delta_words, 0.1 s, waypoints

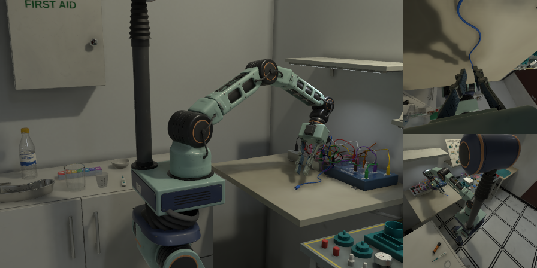R 383 496 1531, -36 80 -48, 77 -4 -64, 21. Base. Camera 555, 0 23 97, 100 0 0

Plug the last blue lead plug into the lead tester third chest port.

R down 14 near 10 tipnear 7 ccw 3 tipleft 9 B500500500
